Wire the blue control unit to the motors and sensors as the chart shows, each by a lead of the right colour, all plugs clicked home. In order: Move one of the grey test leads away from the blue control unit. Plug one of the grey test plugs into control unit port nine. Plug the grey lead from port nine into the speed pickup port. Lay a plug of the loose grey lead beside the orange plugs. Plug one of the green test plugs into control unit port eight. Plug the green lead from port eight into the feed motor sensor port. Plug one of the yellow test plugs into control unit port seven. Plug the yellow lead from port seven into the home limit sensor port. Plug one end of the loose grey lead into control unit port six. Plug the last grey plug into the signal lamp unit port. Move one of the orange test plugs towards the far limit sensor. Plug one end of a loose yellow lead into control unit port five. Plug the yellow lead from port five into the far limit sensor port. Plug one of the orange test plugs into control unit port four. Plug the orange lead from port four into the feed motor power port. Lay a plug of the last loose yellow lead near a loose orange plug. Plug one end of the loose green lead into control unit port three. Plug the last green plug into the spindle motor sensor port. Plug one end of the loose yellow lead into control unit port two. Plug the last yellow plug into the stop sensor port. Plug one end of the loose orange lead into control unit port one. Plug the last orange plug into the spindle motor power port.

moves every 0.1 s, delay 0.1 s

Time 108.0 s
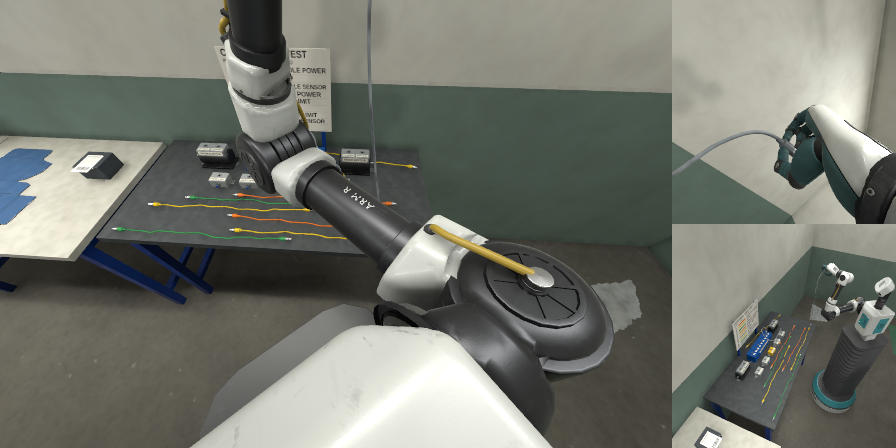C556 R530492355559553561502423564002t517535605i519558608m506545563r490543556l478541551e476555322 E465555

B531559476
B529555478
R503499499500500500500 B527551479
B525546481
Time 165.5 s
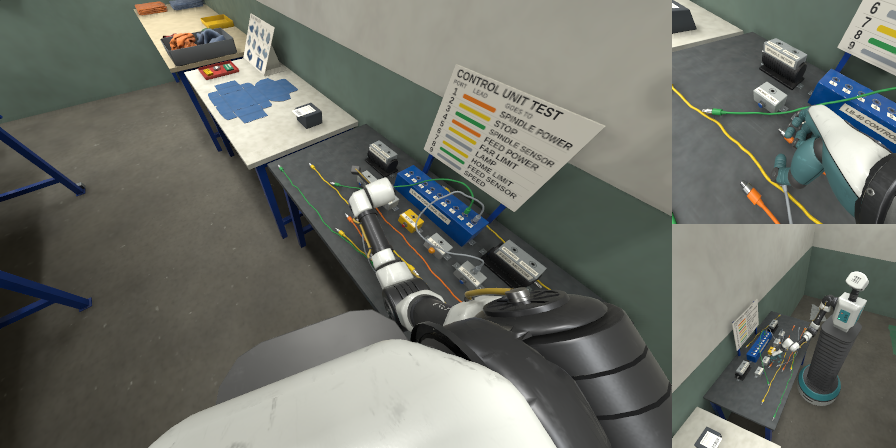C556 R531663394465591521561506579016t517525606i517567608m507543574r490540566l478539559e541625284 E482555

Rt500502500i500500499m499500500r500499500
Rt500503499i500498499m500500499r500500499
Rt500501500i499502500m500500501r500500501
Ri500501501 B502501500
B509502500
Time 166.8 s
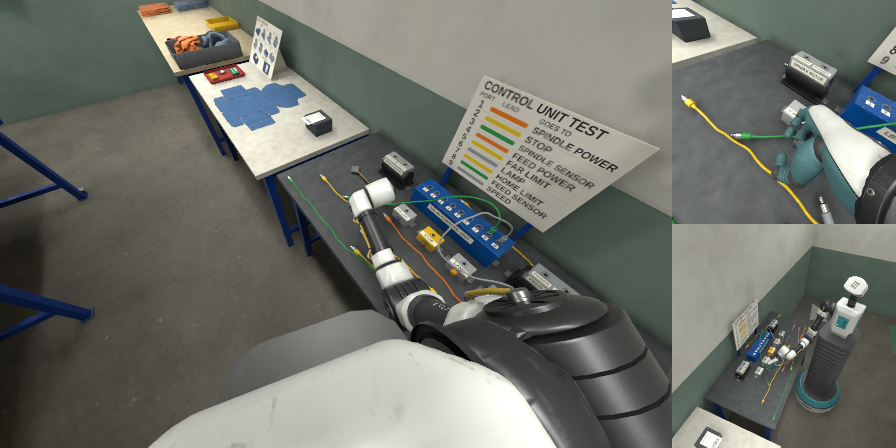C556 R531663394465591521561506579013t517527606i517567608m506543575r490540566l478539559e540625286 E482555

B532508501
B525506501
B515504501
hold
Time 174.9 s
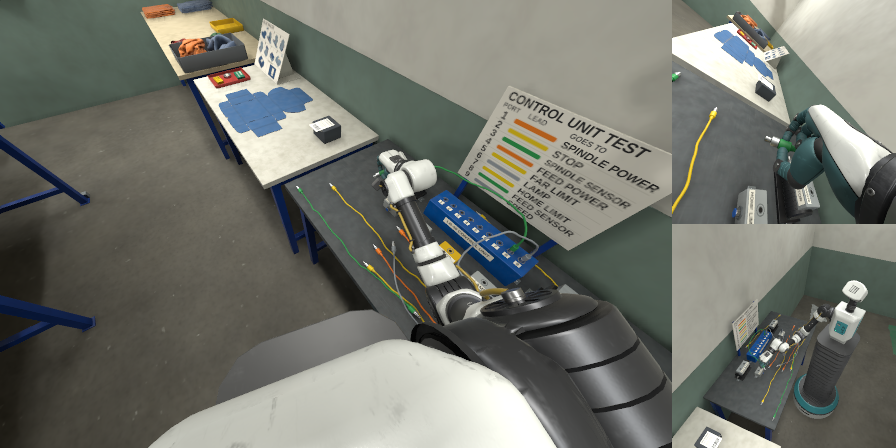C556 R544632400500590543465460585003t518534606i519558608m507545563r490542556l478542551e566621284 E482555

R505475503510489489500
R505475503509489489500
R504474503509488489500
R504475503509488489500
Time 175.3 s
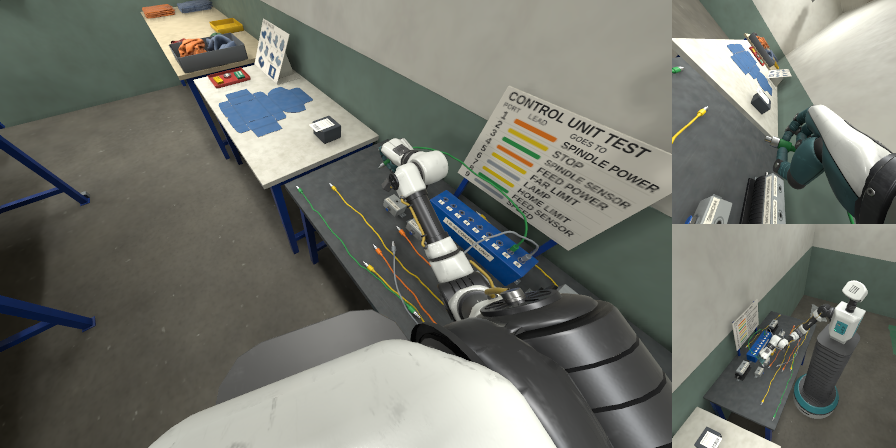C556 R546623402505584554447457573003t518534606i519558608m507545563r490542556l478542551e570619285 E482555

R504478502508490491500
R503482502507492493500
R502489501504495496500
hold
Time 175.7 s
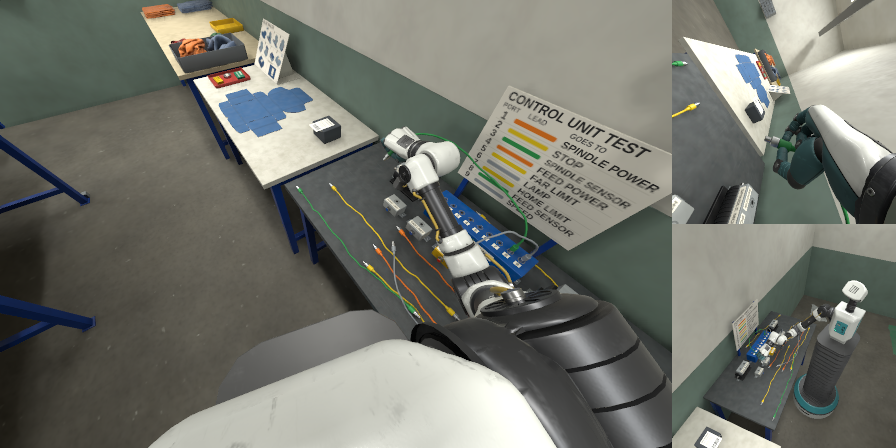C556 R548615404507577563432457560003t518534606i519558608m507545563r490542556l478542551e578615286 E482555

R499498499
hold
hold
hold
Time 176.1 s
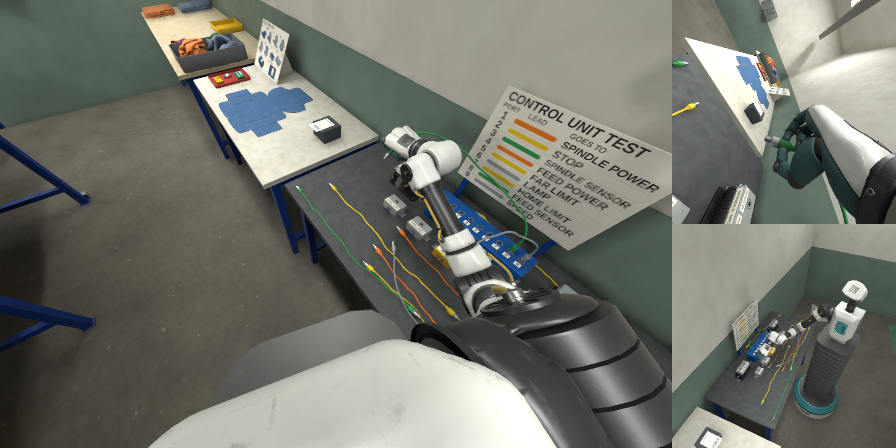C556 R548615404507577563432457560003t518534606i519558608m507545563r490542556l478542551e578614286 E482555

hold
B499499496
B496498487
B493497475
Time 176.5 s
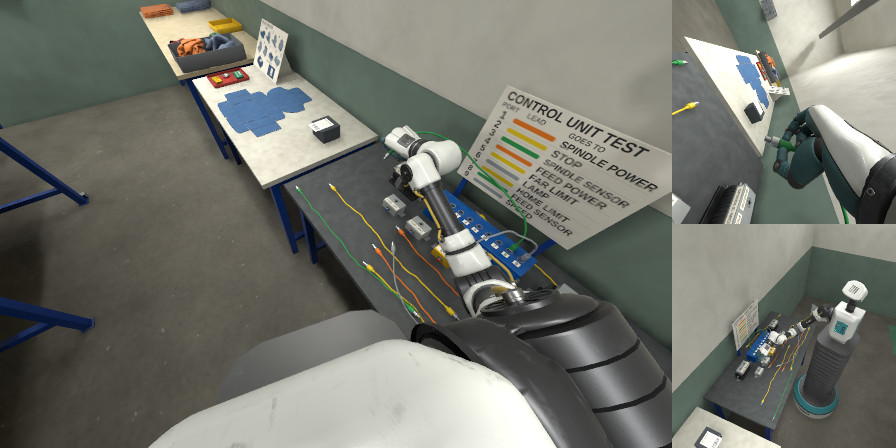C556 R548615403507577563432457560003t518534606i519558608m507545563r490542556l478542551e578614287 E482555

B489495463
B486494453
B484493444
B482492436
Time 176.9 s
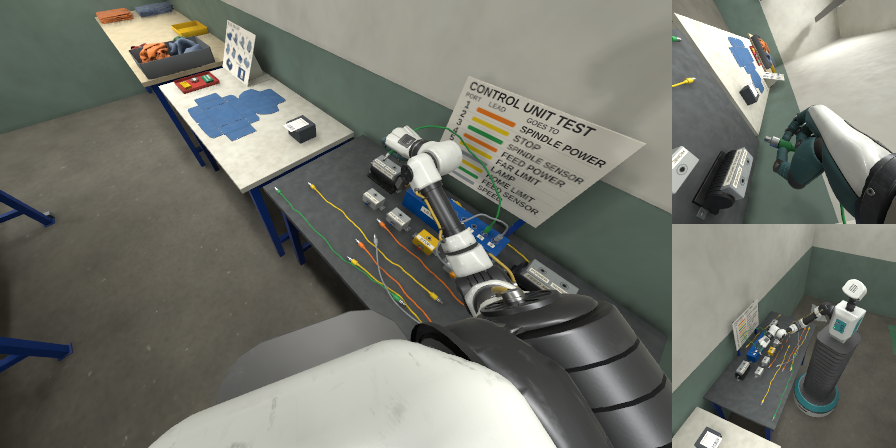C556 R548615403507577563432457560003t518534606i519558608m507545563r490542556l478542551e579614286 E482555

B480491430
B478491425
B477491422
B476490419
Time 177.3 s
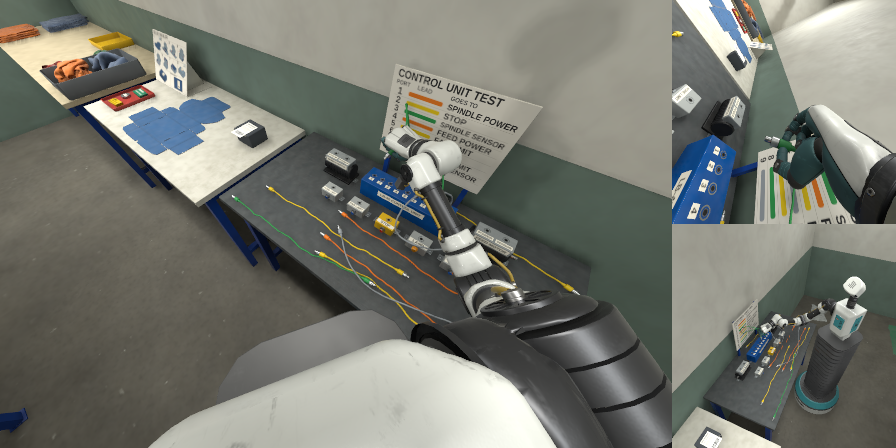C556 R548615403507577563432457560003t518534606i519558608m507545563r490542556l478542551e578614286 E482555

B477490422
B477491423
B479492428
B480492431
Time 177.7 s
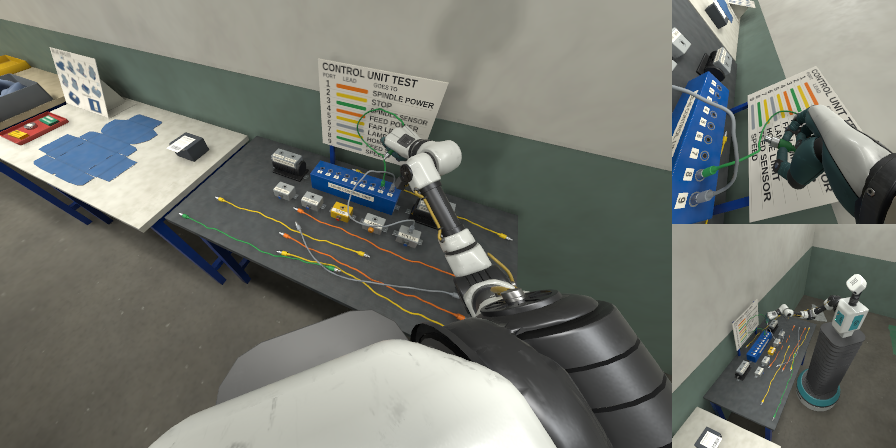C556 R548615403507577563432457560003t518534606i519558608m507545563r490542556l478542551e577614286 E481555

B483492440
B485493447
B488495458
B491496468
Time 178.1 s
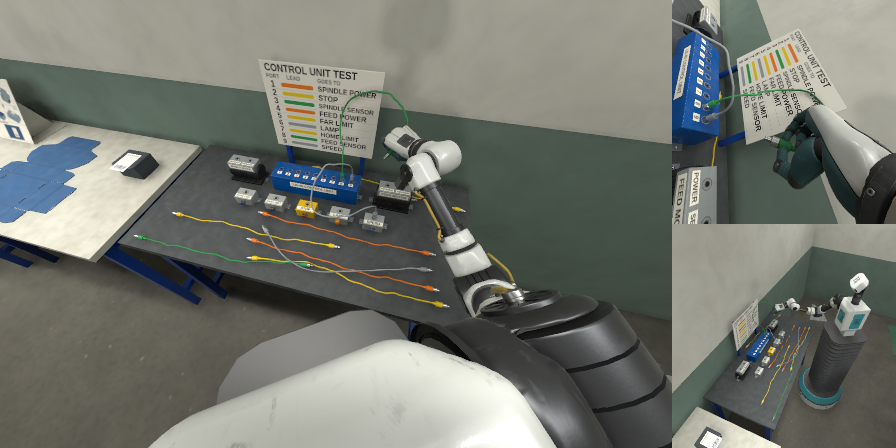C556 R548615404507577564432457560003t518534606i519558608m507545563r490542556l478542551e576614289 E482555

B494497480
B497499491
hold
hold
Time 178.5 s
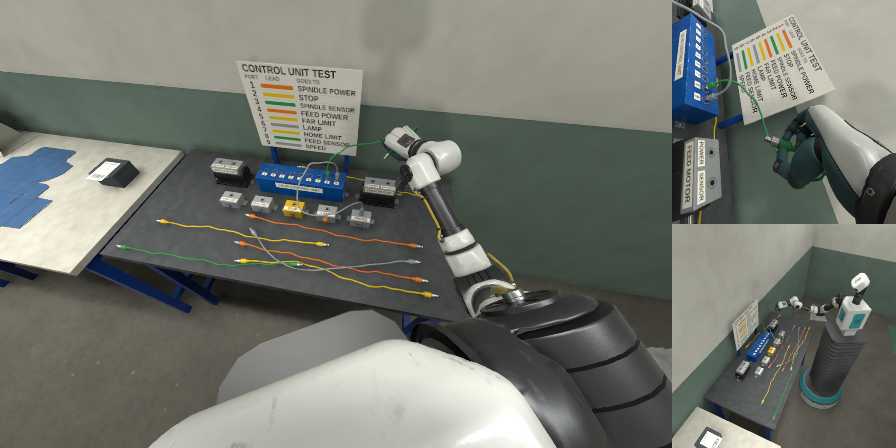C556 R548615404507577564432457560003t518534606i519558608m507545563r490542556l478542551e577615287 E481555

hold
hold
hold
hold
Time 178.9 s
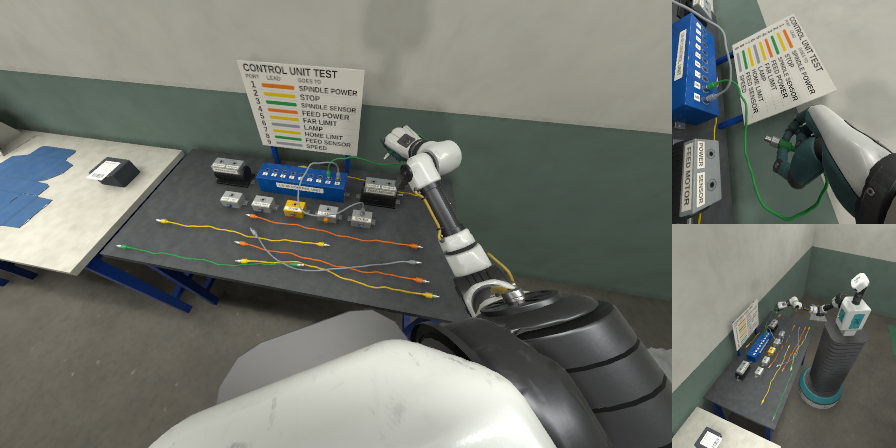C556 R548615404507577563432457560003t518534606i519558608m507545563r490542556l478542551e578614286 E482555

hold
hold
hold
R500502500502497497500
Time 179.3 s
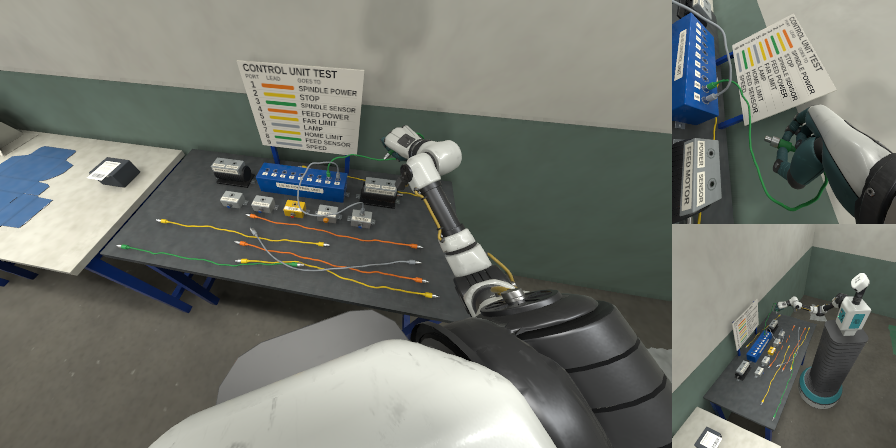C556 R548615404507577563432457560003t518534606i519558608m507545563r490542556l478542551e578614287 E482555

R501506501505494494500
R503509502507492492500
R503511502508490491500
R503512503509489490500
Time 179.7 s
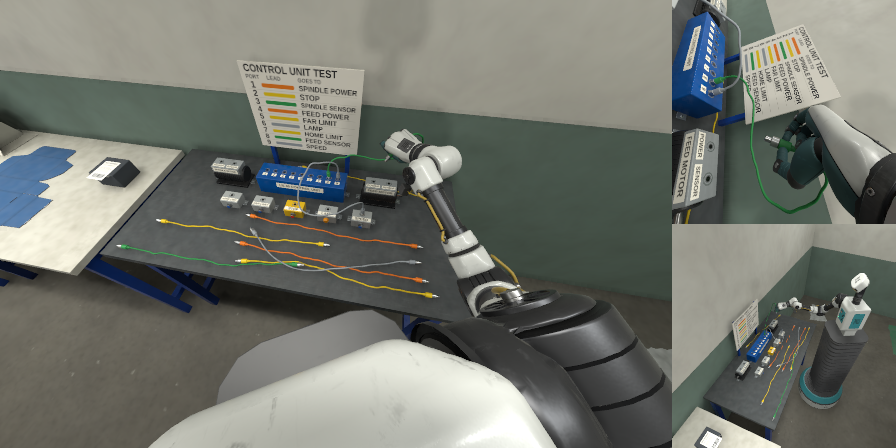C556 R549618405508571569423460550003t518534606i519558608m507545563r490542556l478542551e579614285 E482555

R504513503509488489500
R504513503509488489500
R503513503509488489500
R503513503509488489500
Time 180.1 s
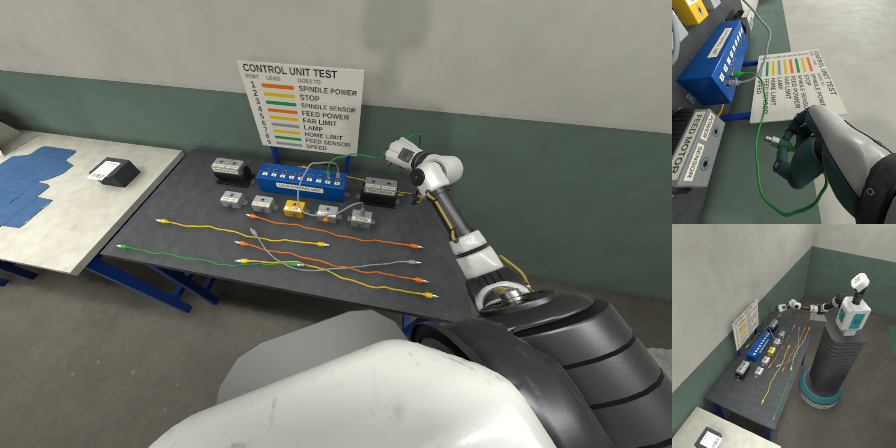C556 R551625407505559580409469529003t518534606i519558608m507545563r490542556l478542551e583612285 E482555

R503512503509488489500
R504512503509489489500
R504513503509489489500
R504513503509488489500
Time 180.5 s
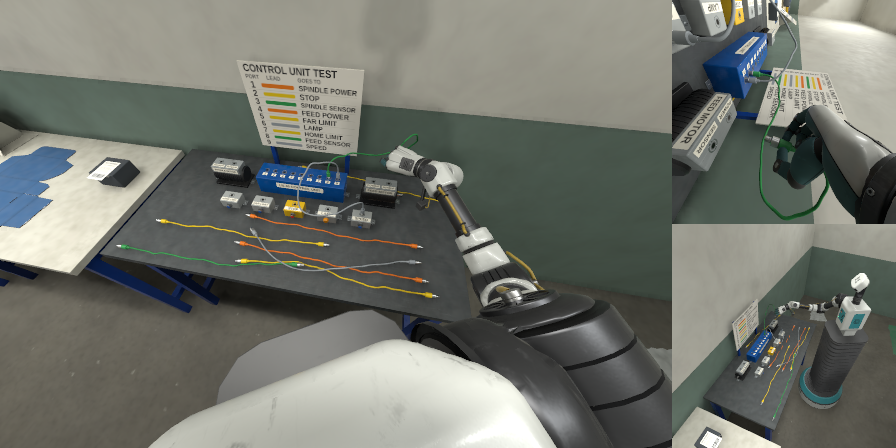C556 R553631409500548588402482510003t518534606i519558608m507545563r490542556l478542551e585610286 E482555

R503513503509488489500
R503513503508490491500
R502515502506493493500
R500517500
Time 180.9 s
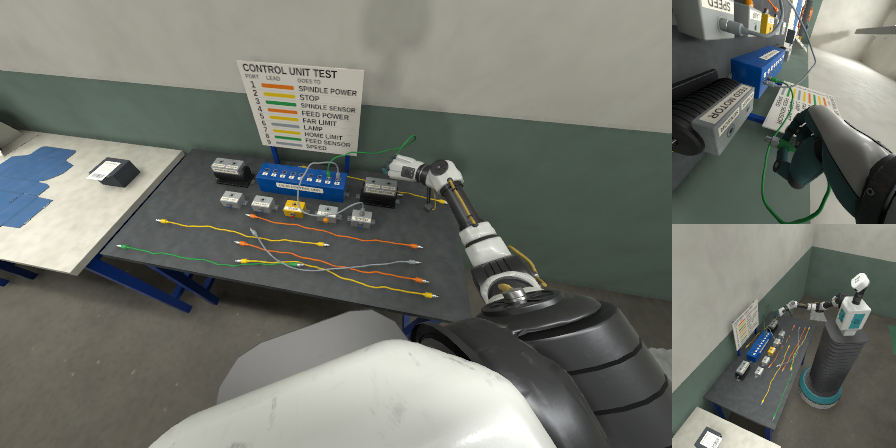C556 R554637411493539592400494495003t518534606i519558608m507545563r490542556l478542551e585608290 E482555

R499519499
R499516499
R499513498
R499506498
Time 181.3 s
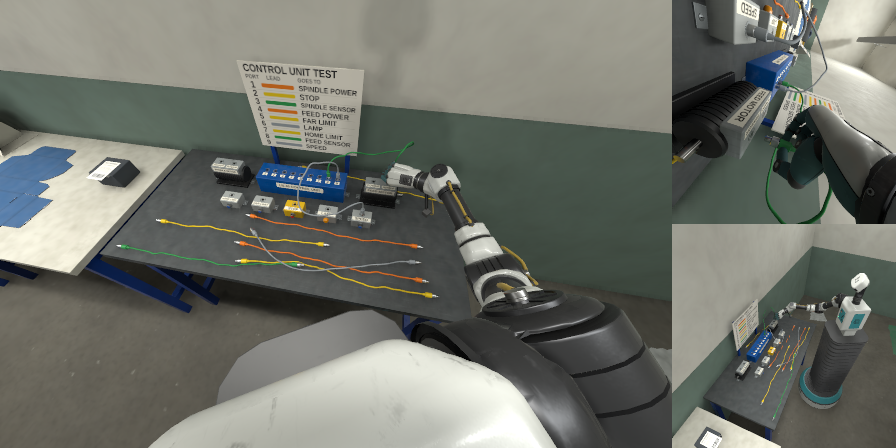C556 R554644411493538592400495494003t518534606i519558608m507545563r490542556l478542551e582609291 E482555

hold
R499498499
hold
hold
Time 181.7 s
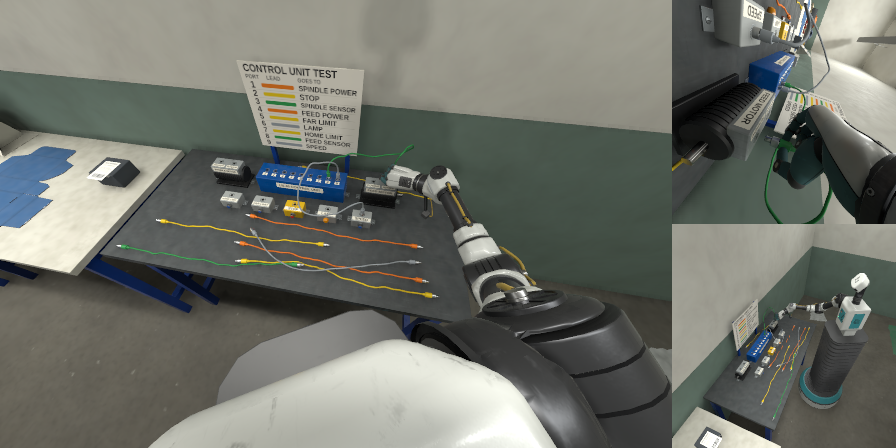C556 R554646411493538592400495494003t518534606i519558608m507545563r490542556l478542551e582610291 E482555

hold
hold
R499501499501499498500
R499504499502499497500
R499505499502500498500
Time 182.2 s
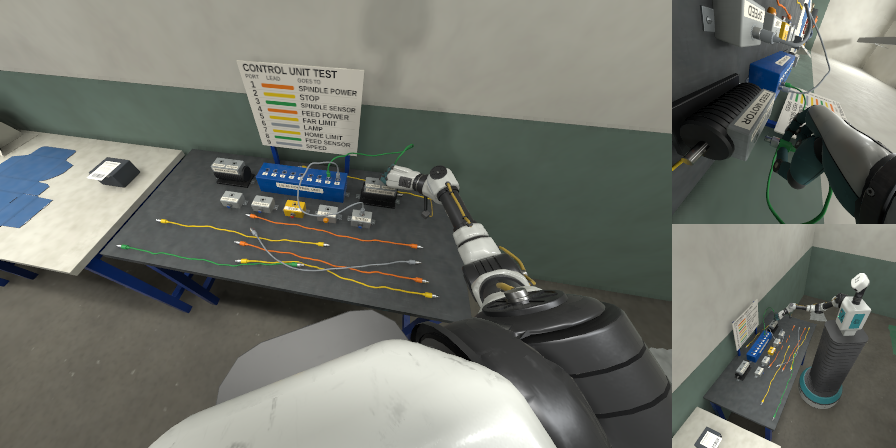C556 R554646411493538592400496493003t518534606i519558608m507545563r490542556l478542551e581610291 E482555

R500504499502500499500
R500503499501500499500
R499502499
R499502499
